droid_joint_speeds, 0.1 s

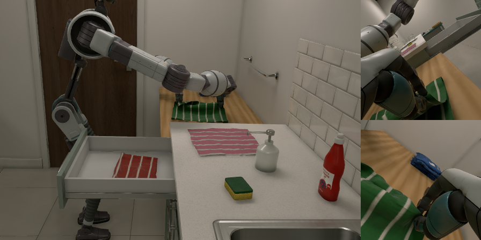R joints 84 29 -79 66 118 -44 -68, 840 -2 879, 13 28 -95, 17 94 30, 0, tips 23 50 151, 30 70 154, 6 70 153. L joints 66 51 -67 100 124 -54 -80, 576 80 885, -6 -44 -90, 14 89 -44, 0, tips 21 -51 151, 29 -70 154, 6 -67 153. Torso joints 509. Base. Camera 95 -2014 1503, 22 92 -33, 98 -22 5

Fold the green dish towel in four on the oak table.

[-0.03, -0.11, -0.05, -0.17, 0.24, 0.05, -0.19, 1.00, 0.000, 0.000, 0.000, 0.000, 0.000, 0.000, 0.000, 0.000, 0.000, -0.13, -0.01, 0.08, -0.23, 0.21, -0.18, -0.32, 1.00, 0.000, 0.000, 0.000, 0.000, 0.000, 0.000, 0.000, 0.000, 0.000, -0.002, 0.000, 0.000, 0.00]
